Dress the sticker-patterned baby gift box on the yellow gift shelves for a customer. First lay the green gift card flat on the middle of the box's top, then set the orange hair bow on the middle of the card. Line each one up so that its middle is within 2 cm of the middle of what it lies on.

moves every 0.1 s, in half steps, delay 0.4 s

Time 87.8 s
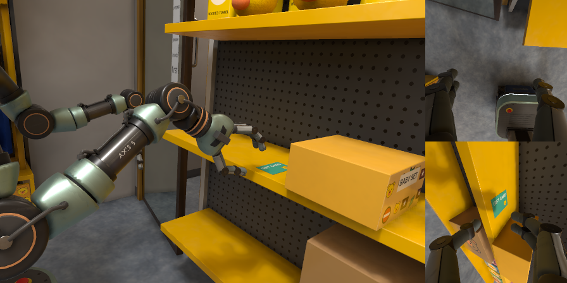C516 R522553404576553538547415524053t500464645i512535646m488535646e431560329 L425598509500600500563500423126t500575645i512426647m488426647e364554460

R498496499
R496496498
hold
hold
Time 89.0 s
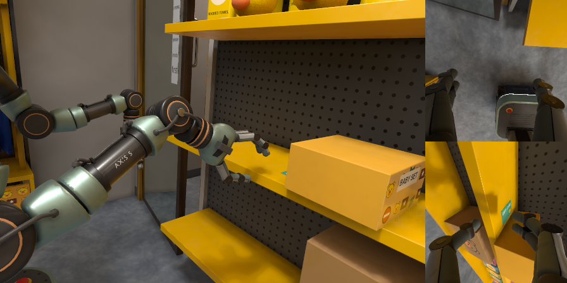C516 R525559401580545540540411520055t500463645i512536646m488536646e429559322 L425598509500600500563500423126t500575645i512426647m488426647e364554460

R555506525
R546500525
R536498519
R519498511
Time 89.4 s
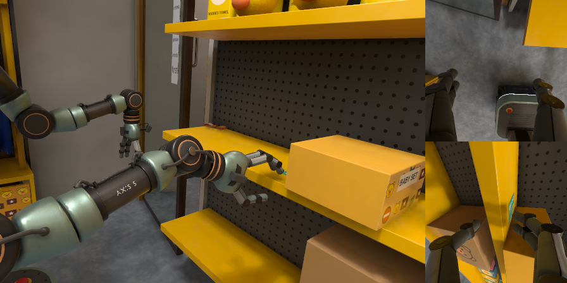C516 R536567400584534542531406516055t500463645i512536646m488536646e430558321 L425598509500600500563500423126t500575645i512426647m488426647e364554460

hold
hold
hold
R498500499
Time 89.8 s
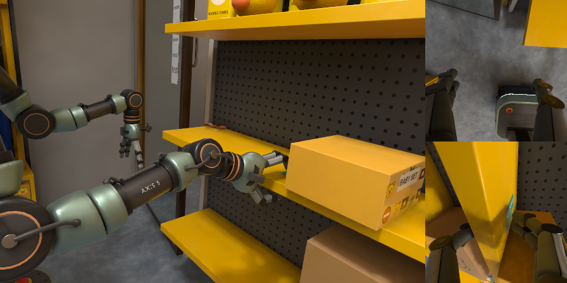C516 R544567404584534542531406516055t500463645i512536646m488536646e435559328 L425598509500600500563500423126t500575645i512426647m488426647e364554460

R498504499
R498506499
R498508499
R498508499
R498508499
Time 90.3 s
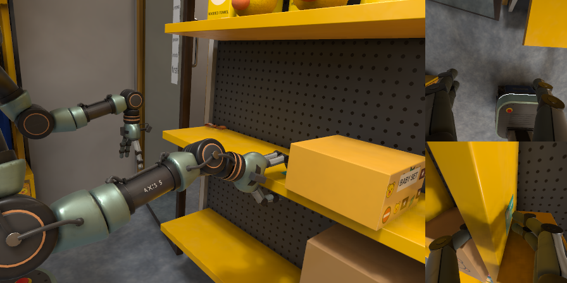C516 R544568404584534542531406516055t500463645i512536646m488536646e435559328 L425598509500600500563500423126t500575645i512426647m488426647e364554460

R498508499
R500510500
R500496500
hold
